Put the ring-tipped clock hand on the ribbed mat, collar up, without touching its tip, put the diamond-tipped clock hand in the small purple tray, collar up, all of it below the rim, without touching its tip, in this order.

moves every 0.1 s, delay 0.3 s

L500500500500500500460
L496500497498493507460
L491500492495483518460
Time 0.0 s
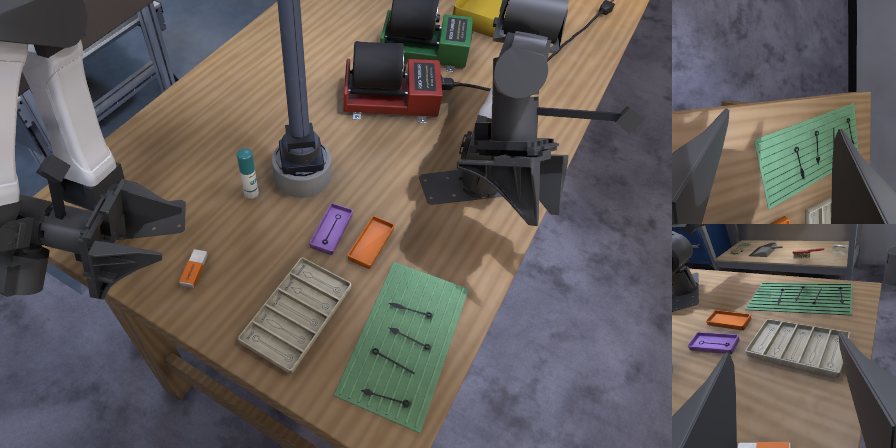C553 R453639349597522490490497401075 L570640356506577436436454438075

L478502487493473531464
L463503482493465543500
L448506482495460550500
L434509484499458553500
L426511490503457552500
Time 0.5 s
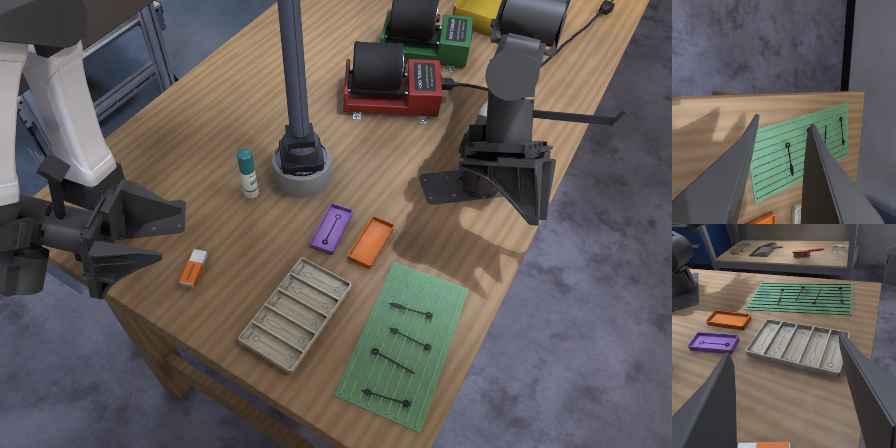C553 R453639349597522490490497401075 L566642355502577437450446433035

L420512497507457550500
L417515506511457546500
L415518515517458543500
L419521523522458537500
L425521529525456532500
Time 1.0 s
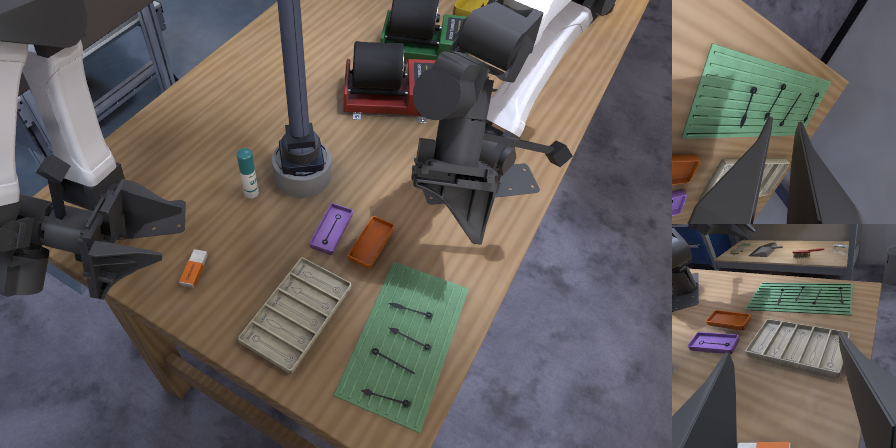C553 R453639349597522490490497401075 L546648353489580441497440420018

L429521534528455527500
L433521537530455522500
L440521539531455517500
L447521540532455512500
L454522540531456507500
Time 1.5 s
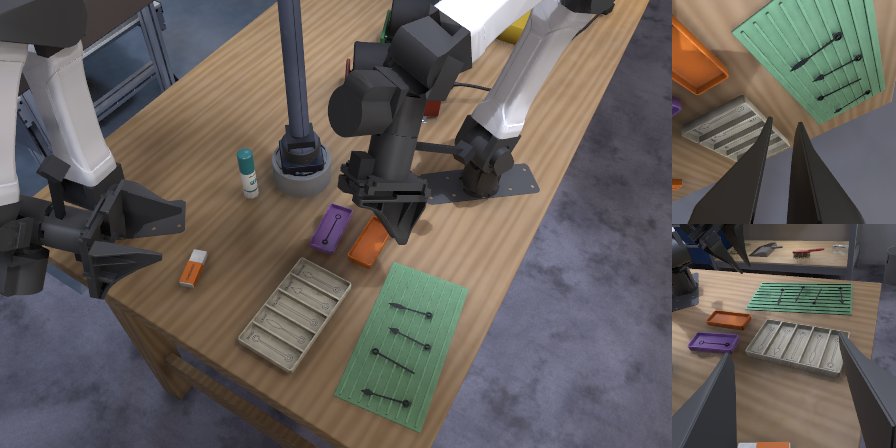C553 R453639349597522490490497401075 L520656360484589456550469419018

L459522538530458503500
L465521534527462499500
L470520529523468497500
L475518522519474497500
L481517516514481497500
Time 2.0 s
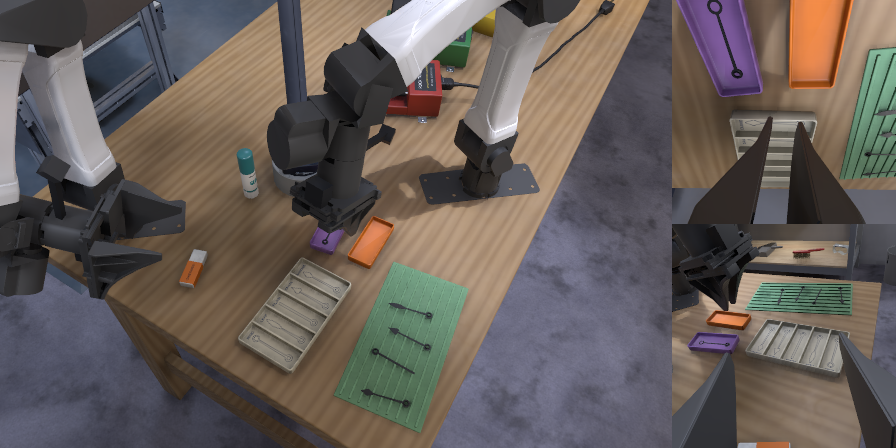C553 R453639349597522490490497401075 L505664369489597477579494439018

L487516511510487498500
L493517508506492498500
L496515506504496498500
hold
hold
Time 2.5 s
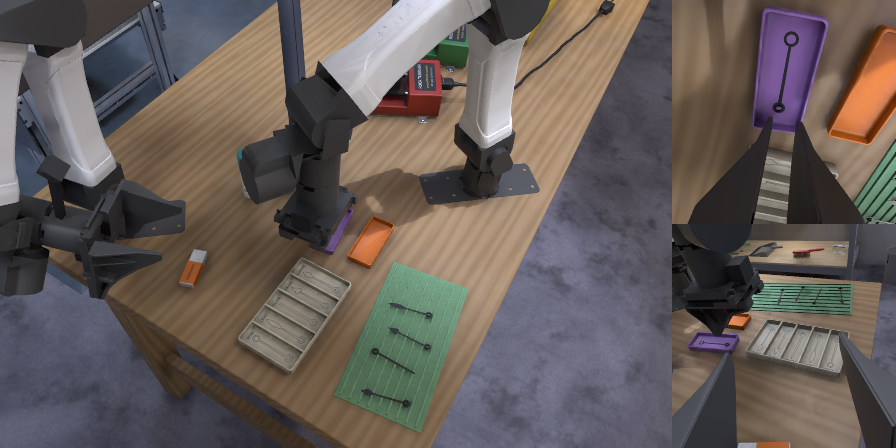C553 R453639349597522490490497401075 L499671375498600494592499460018

hold
L497507502
L495511498501500501500
L493517494500500502500
L494520494
L497521496501500501500
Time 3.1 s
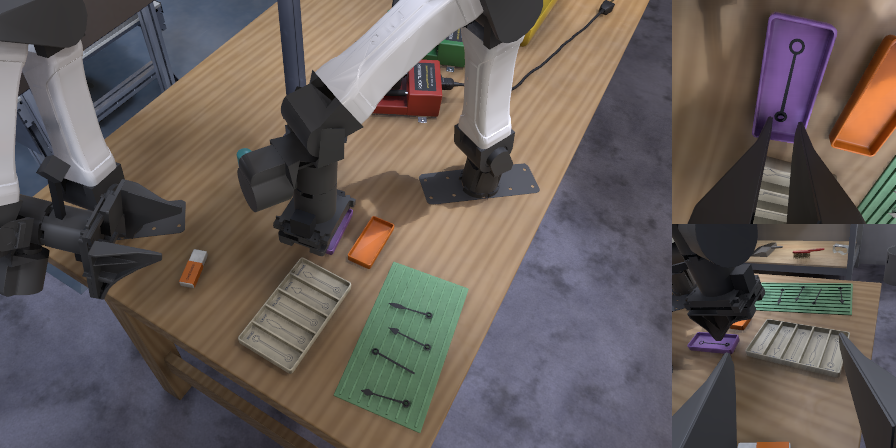C553 R453639349597522490490497401075 L499672375499600494592499462018

L501520499
L505517500502501498500
L505513501
hold
hold
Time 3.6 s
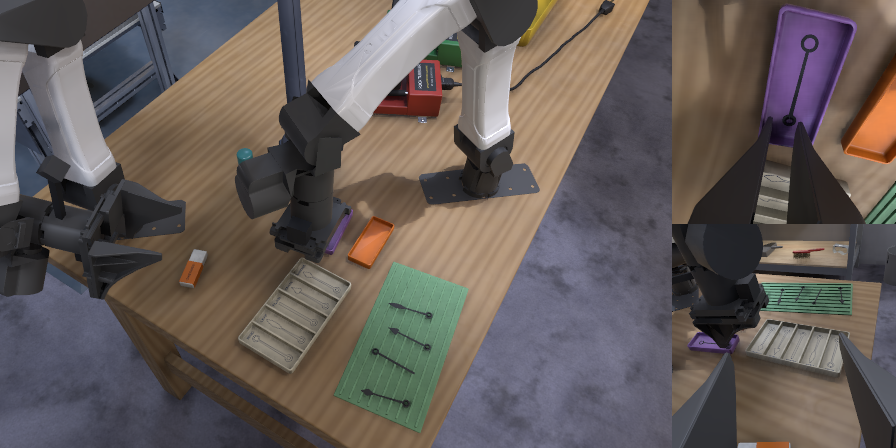C553 R453639349597522490490497401075 L497676374497600493593500462018

L504509501502500499490
hold
hold
L504509501502500499497
hold
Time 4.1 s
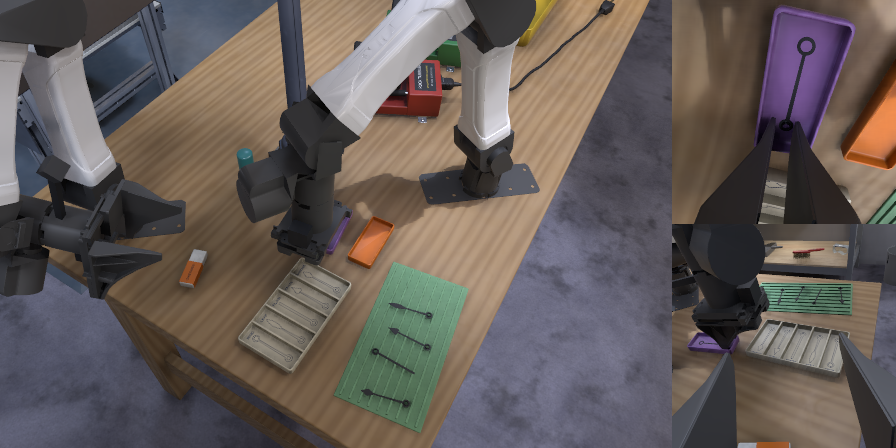C553 R453639349597522490490497401075 L498677374497600494592500462006

hold
L504509501501500498509
hold
hold
hold
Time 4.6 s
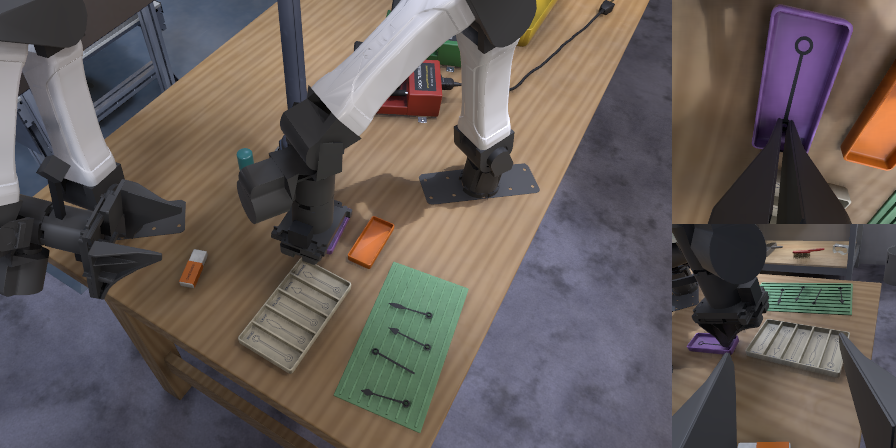C553 R453639349597522490490497401075 L498677374497600494592500462005

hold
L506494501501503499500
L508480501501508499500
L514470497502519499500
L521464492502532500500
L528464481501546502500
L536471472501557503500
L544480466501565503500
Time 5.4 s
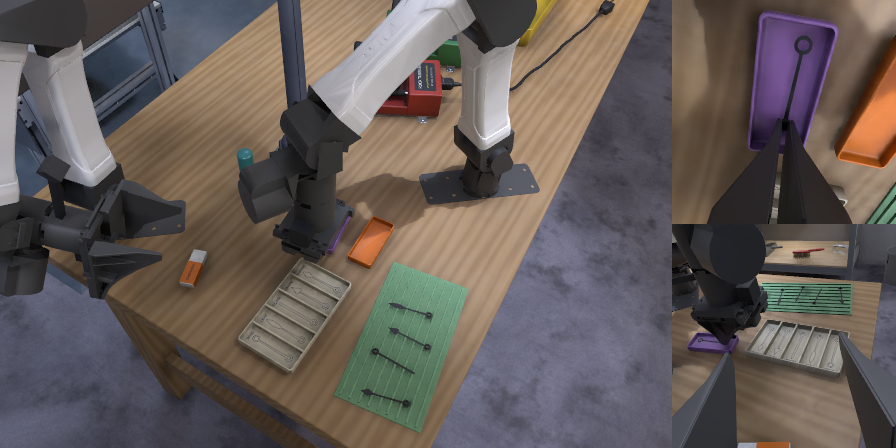C553 R453639349597522490490497401075 L501675374499600496589499454006

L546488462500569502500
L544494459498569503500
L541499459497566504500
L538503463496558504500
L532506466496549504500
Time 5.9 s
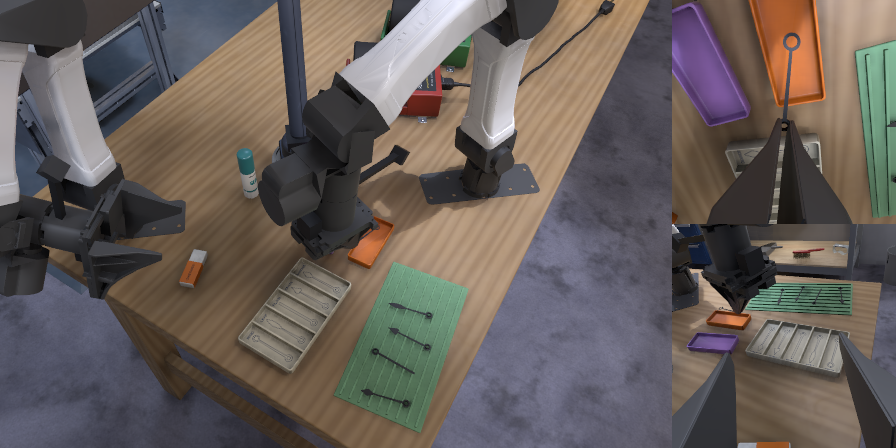C553 R453639349597522490490497401075 L512667363494600497552500414006

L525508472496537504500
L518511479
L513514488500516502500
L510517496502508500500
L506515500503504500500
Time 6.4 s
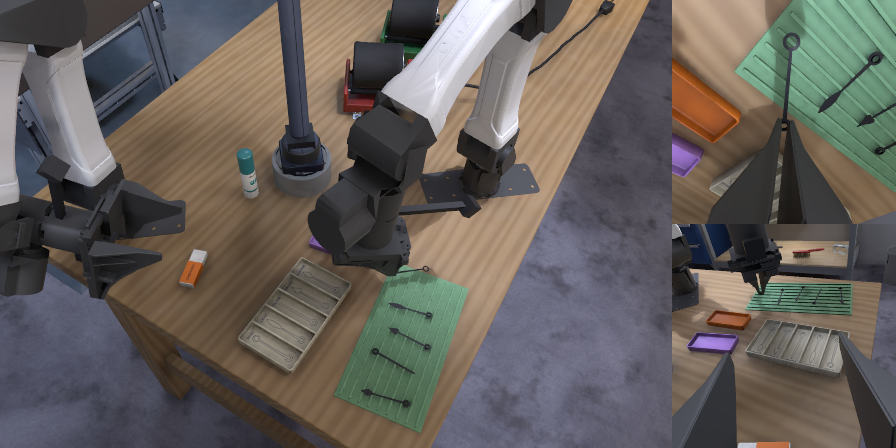C553 R453639349597522490490497401075 L524669353492600498507499400006

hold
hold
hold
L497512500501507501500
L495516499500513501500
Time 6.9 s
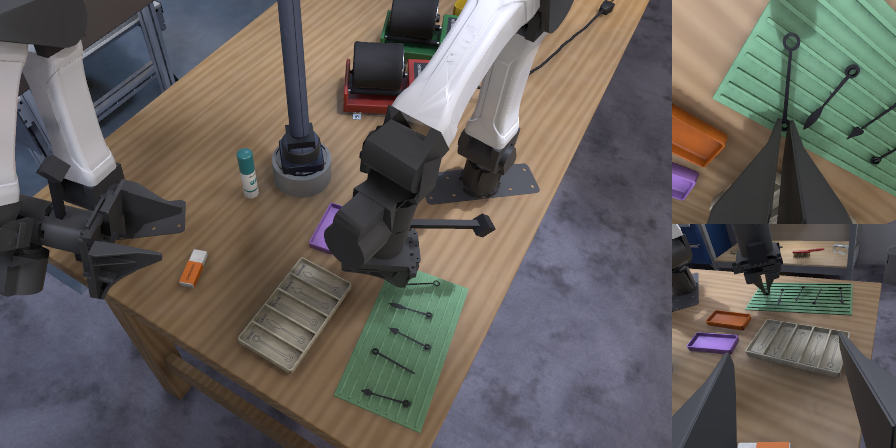C553 R453639349597522490490497401075 L526672352492600499501499400006

L496519500500513501500
L498520502
L500518503501507500500
L500515505502504499500
hold
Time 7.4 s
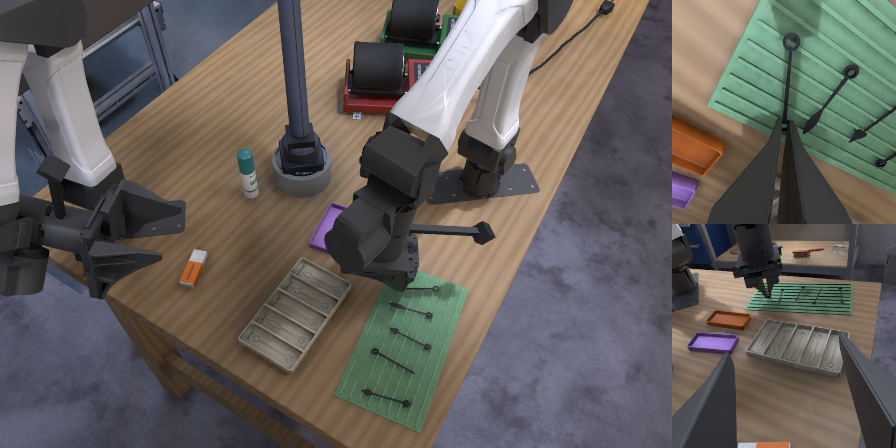C553 R453639349597522490490497401075 L526675351492600499493499400006

hold
hold
hold
L500508504502501500510
L500508504502501500509
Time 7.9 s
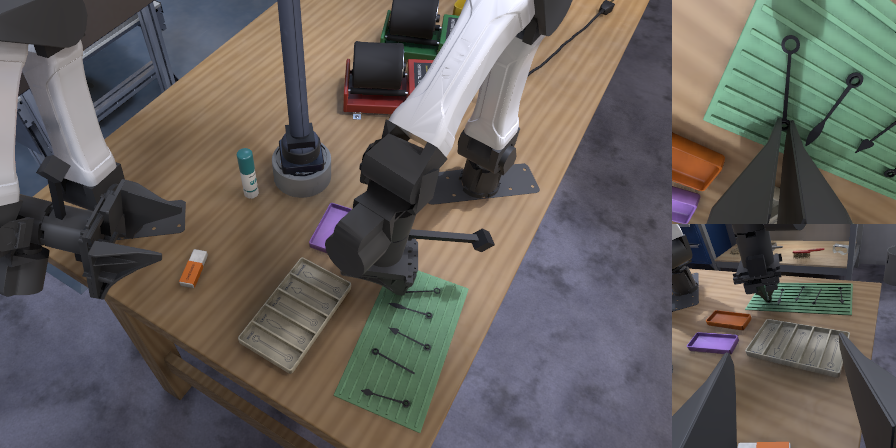C553 R453639349597522490490497401075 L526677351492600500491499400006

hold
hold
R501503494498501504460 L503498502500499499500
R502509484493501511460 L510483498497496498500
R505510474485502519460 L520471496493491497500
R510508465476502526469 L532463495488485497500
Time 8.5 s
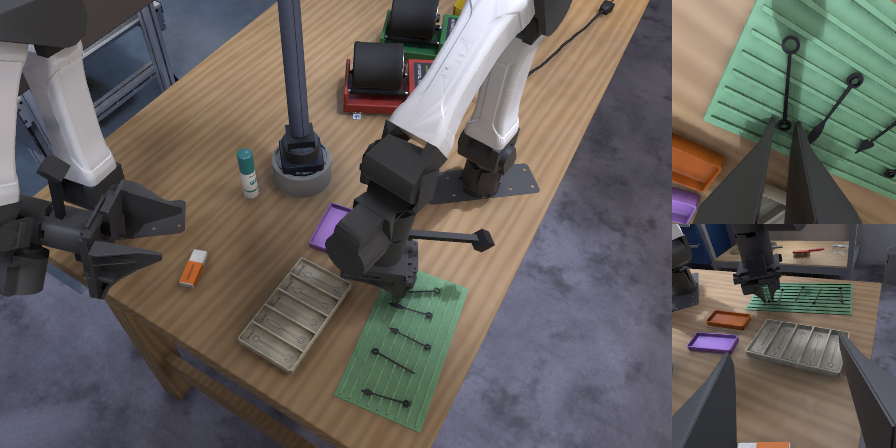C553 R453639349597523490490498401066 L526677351492600500491499400015

R514506461469502530500 L540458491481480500500
R518504462466500532500 L546459485476476503500
R522505463465497533500 L551466486475475504500
R524509465466493534500 L553472487476475505500
R525512467466489535500 L550475486476477508500
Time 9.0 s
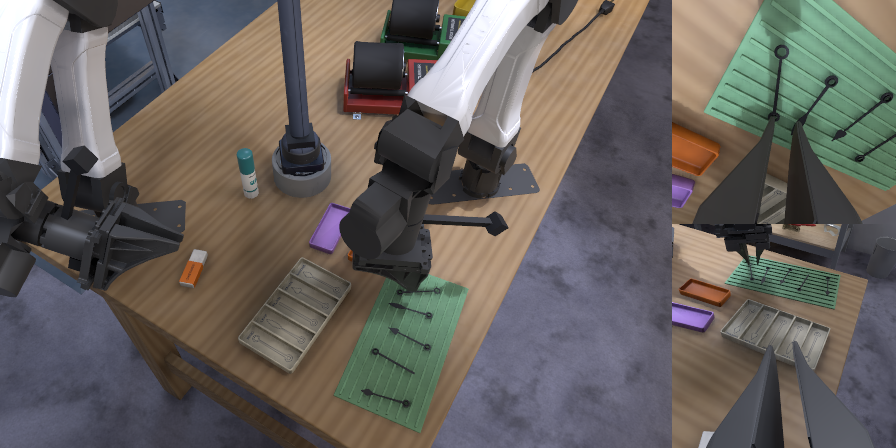C553 R457642345590542487498474404014 L533667349491599486504486401015

R525513469464485536500 L546476485477480510500
R525514470462481536500 L542478487479482511500
R526515471463477535500 L539481489481485510500
R526518473464473535500 L534486492485487509500
R526519476466469534500 L529491496488489507500
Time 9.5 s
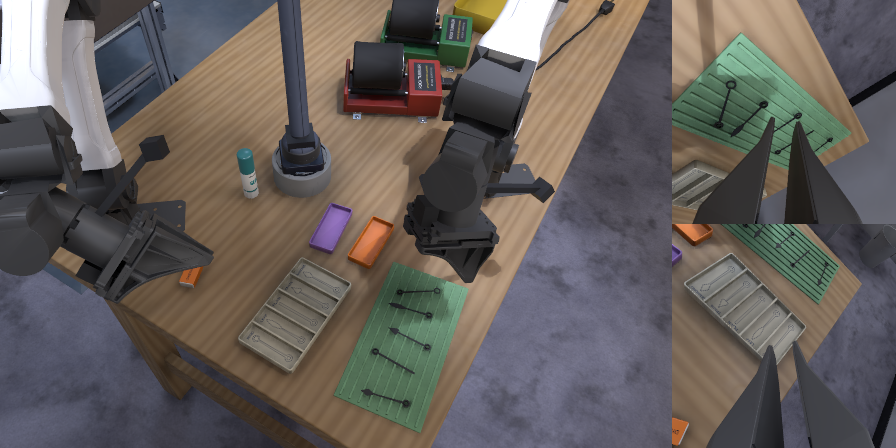C553 R467645340575564484528447420014 L550657345490591459532464412015

R528520477467466533500 L522496498492492505500
R530519476467462532500 L513499499
R533519475468459530500
R534518475468456528500
R536519474469453526500
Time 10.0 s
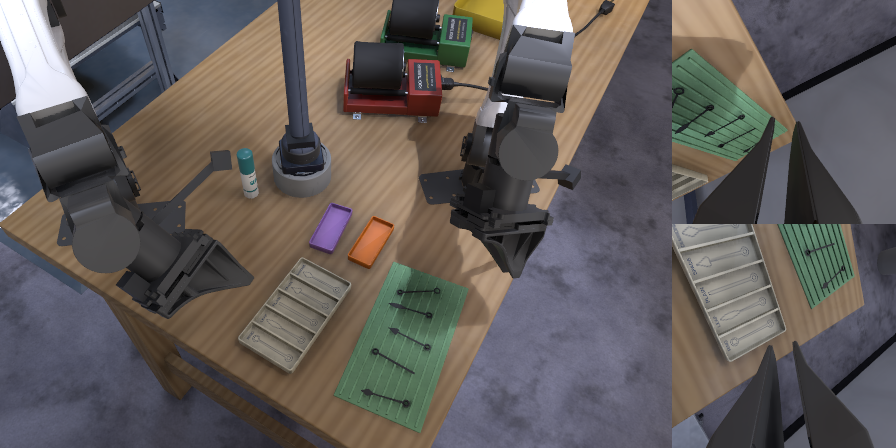C553 R478649335557581483569442457014 L561653344492584446547455424015

R538519475469450524500 L499502500499501501500
R542520472469448521500
R548519468467445517500 L500502500
R552519466466444514500
R555519464465443510500
